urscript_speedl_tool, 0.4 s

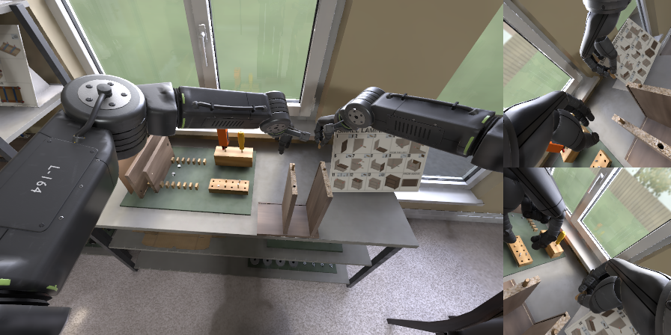R 217 434 511, 0 100 0, -27 0 96, 0, tips 13 34 104, 20 47 105, 5 46 104, -8 35 48, -18 35 44. L 95 430 479, 0 100 0, -40 0 -92, 18, tips 12 -24 105, 20 -55 105, 6 -54 106, -8 -34 55, -18 -33 50. Base. Head 4 47. Camera 1550, 0 73 68, 100 0 0

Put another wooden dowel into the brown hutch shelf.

speedl(in_tool([0.176, -0.124, 0.058, 0.00, 0.00, 0.00]), a=5) # right
rq_move(255) # right
set_thumb([0.000, 0.000, 0.000]) # right
set_index([0.000, 0.000, 0.000]) # right
set_middle([0.000, 0.000, 0.000]) # right
set_ring([0.000, 0.000, 0.000]) # right
set_little([0.000, 0.000, 0.000]) # right
speedl(in_tool([-0.105, 0.041, -0.111, 0.01, 0.00, 0.00]), a=5) # left
rq_move(198) # left
set_thumb([0.000, 0.000, 0.000]) # left
set_index([0.000, 0.000, 0.000]) # left
set_middle([0.000, 0.000, 0.000]) # left
set_ring([0.000, 0.000, 0.000]) # left
set_little([0.000, 0.000, 0.000]) # left
set_base([0.000, 0.000, 0.000])
set_head([0.00, 0.00])
